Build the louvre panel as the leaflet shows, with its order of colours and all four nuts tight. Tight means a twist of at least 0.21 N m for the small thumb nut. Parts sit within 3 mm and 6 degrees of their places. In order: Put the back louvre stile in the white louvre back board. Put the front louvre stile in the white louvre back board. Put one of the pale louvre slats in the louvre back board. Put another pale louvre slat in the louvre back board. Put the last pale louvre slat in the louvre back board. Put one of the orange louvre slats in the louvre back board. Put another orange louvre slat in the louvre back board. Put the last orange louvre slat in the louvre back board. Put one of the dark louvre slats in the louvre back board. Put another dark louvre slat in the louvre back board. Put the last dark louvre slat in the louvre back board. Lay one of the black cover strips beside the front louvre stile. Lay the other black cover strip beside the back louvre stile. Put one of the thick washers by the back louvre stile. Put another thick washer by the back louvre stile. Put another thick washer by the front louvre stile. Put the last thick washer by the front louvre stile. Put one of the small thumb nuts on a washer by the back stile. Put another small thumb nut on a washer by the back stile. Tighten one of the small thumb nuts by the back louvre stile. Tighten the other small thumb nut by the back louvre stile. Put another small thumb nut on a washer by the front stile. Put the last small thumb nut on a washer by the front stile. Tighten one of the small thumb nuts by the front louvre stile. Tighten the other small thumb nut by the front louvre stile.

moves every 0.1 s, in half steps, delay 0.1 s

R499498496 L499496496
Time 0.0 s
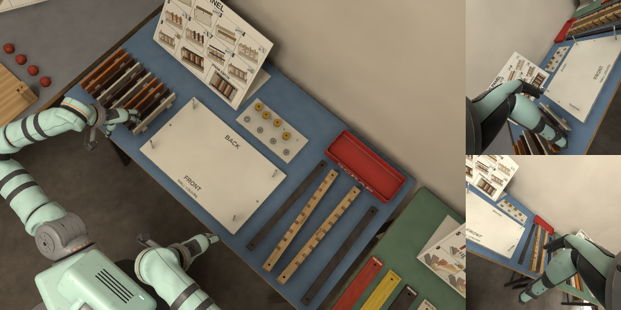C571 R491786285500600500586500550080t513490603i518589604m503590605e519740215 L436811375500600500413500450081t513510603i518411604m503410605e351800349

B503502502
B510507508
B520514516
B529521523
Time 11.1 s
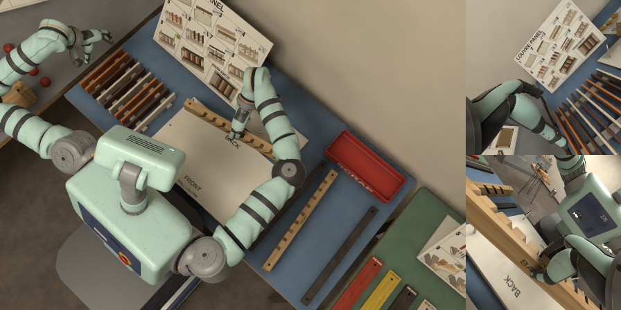C571 R521833382500600500445500416018t514524605i517553605m504557606e550788333 L413811438500600500433500426081t513510603i518411604m503410605e340800387

R490512512502518500500
R495520503502508500500t499522492i500490497m499489495
R498512498
hold
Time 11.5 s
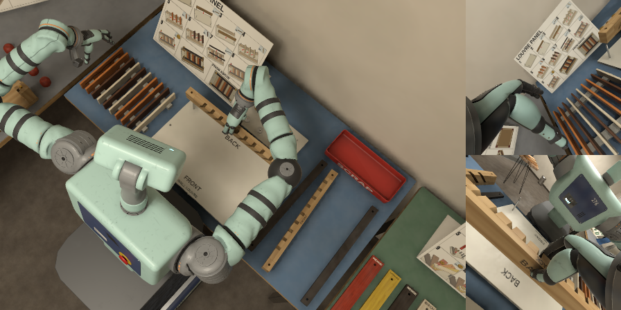C571 R518836385500600500433500426018t513524605i517553605m504557606e549794335 L413811438500600500433500426081t513510603i518411604m503410605e340800387

R499496496
hold
hold
hold
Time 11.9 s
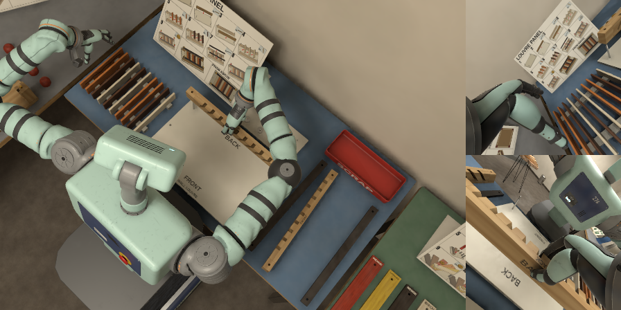C571 R518836385500600500433500426018t513524605i517553605m503557605e549794335 L413811438500600500433500426081t513510603i518411604m503410605e340800387

hold
R501496494
hold
R499496496
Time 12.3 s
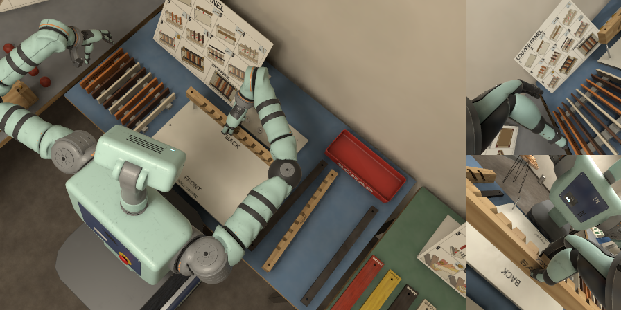C571 R518836385500600500433500426018t513524605i517553605m503557605e550794335 L413811438500600500433500426081t513510603i518411604m503410605e340800387

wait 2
Rt498522492i501491497m501489495
R500498498498502500500
hold
R500500498498500502500
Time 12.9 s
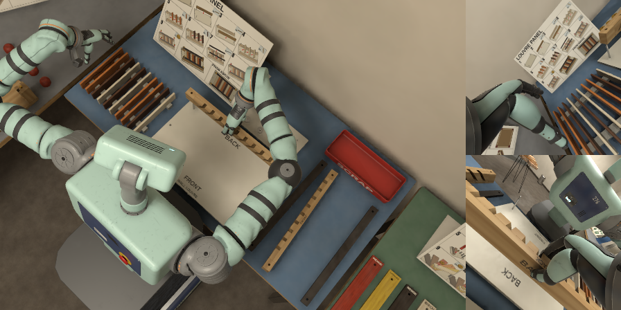C571 R518837385500600500433500426018t513524605i517553605m503557605e549794335 L413811438500600500433500426081t513510603i518411604m503410605e340800387

R500500498496500503500
R500500498496502501500
R498500498496502501500
R498502498496500503500
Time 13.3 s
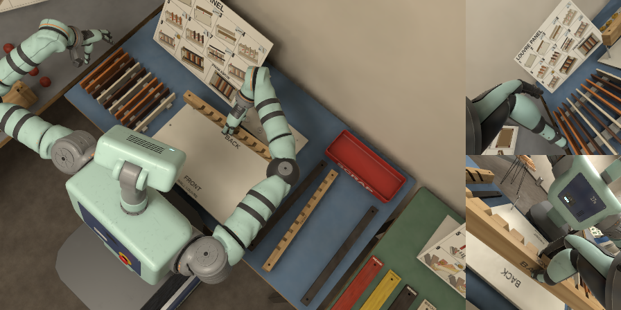C571 R518838385499600497432497427019t512524604i518552604m504557605e548795336 L413811438500600500433500426081t513510603i518411604m503410605e340800387

R500500498498500502500
R500500498498500500500
R499500496498500500500
hold
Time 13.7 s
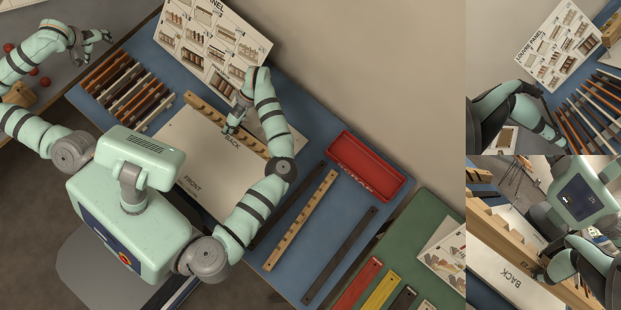C571 R518839386498600494432494427019t512524604i518552604m504557605e547795337 L413811438500600500433500426081t513510603i518411604m503410605e340800387

R499496496
hold
Rt501522492i500492498m500488495
hold
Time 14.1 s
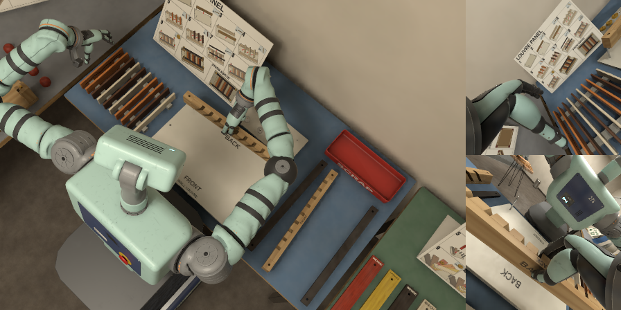C571 R518839386497600494432494427019t512524604i518552604m504557605e547795337 L413811438500600500433500426081t513510603i518411604m503410605e340800387

hold
R499494496498502500500
hold
R499496496500502500500
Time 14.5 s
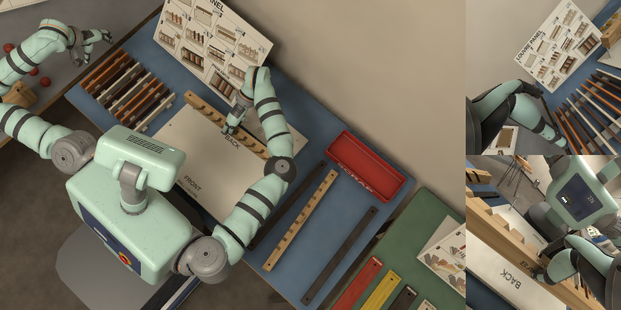C571 R518839386497600493431493428019t512524604i518552605m504557605e547795337 L413811438500600500433500426081t513510603i518411604m503410605e340800387

R499496496502504500500
hold
R501496496500504500500
hold
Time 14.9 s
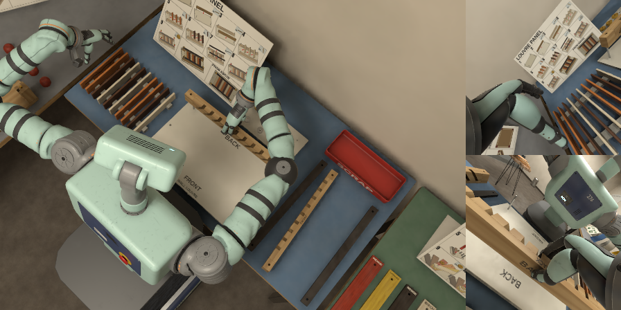C571 R518839386497600494430494429019t512524604i518552605m504557605e547796336 L413811438500600500433500426081t513510603i518411604m503410605e340800387

R500496498500504500500
R499496496500504500500
R499496496500504502500
R499496496500504502500
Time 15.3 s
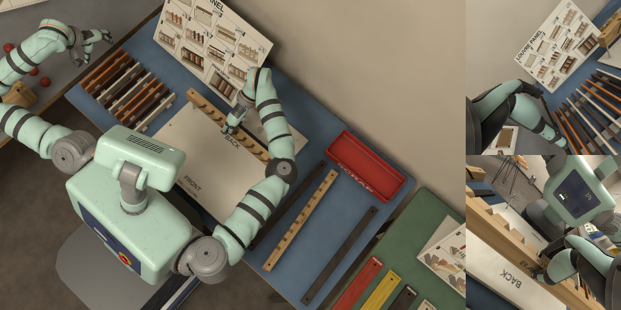C571 R518839386497600494428493431019t512524604i518552605m504557605e548797336 L413811438500600500433500426081t513510603i518411604m503410605e340800387

R499496496500504500500
hold
Rt502522492
hold
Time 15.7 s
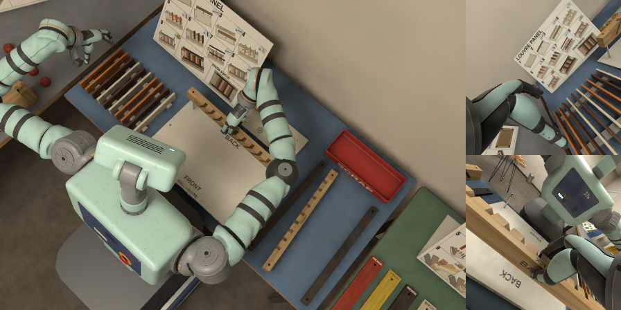C571 R518839386496600494426493433019t512524604i518552605m504557605e548797336 L413811438500600500433500426081t513510603i518411604m503410605e340800387

hold
hold
hold
R499494496502500500500
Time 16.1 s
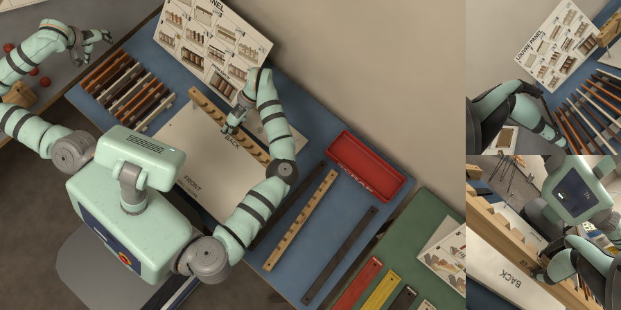C571 R518839386496600494426493433019t513523605i518552605m504557605e548797336 L413811438500600500433500426081t513510603i518411604m503410605e340800387

R499494496502498500500
hold
hold
hold
R499496496502500498500
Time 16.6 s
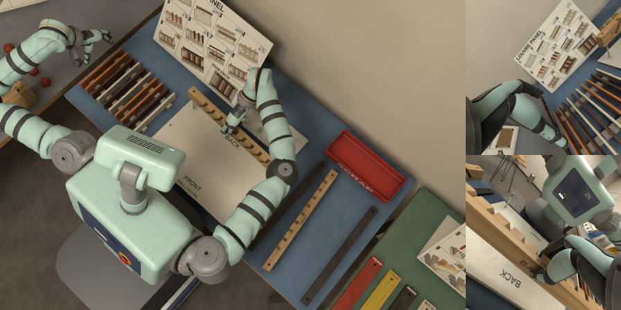C571 R518839386496600494427493432019t513523605i518552605m504557605e548797336 L413811438500600500433500426081t513510603i518411604m503410605e340800387

R499496496502498498500
hold
R499494496500498500500
R499494496500496500500
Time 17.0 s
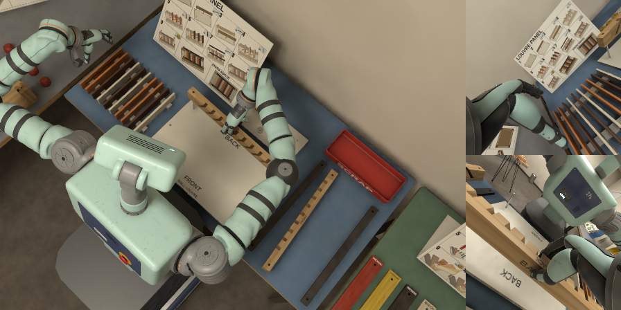C571 R518839386497600495427495432019t513523605i518552605m504557605e548797336 L413811438500600500433500426081t513510603i518411604m503410605e340800387

hold
R500496498500498500500
hold
hold
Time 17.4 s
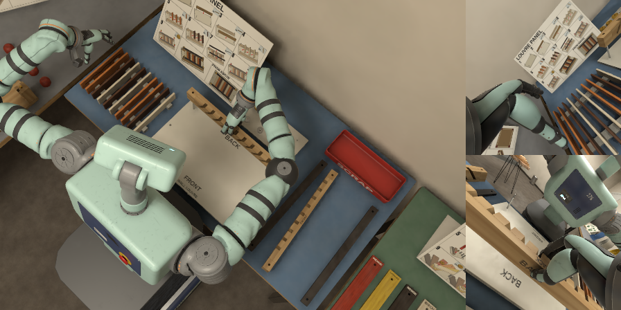C571 R518839386497600495429494430019t513523605i518552605m504557605e548796336 L413811438500600500433500426081t513510603i518411604m503410605e340800387

hold
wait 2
R499498496
R499502496
R499504496
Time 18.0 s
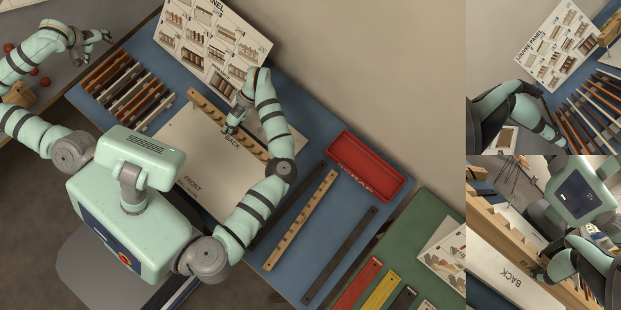C571 R518840386497600495429494430019t513523605i518552605m504557605e548796336 L413811438500600500433500426081t513510603i518411604m503410605e340800387

R499504496
R499502496
hold
hold
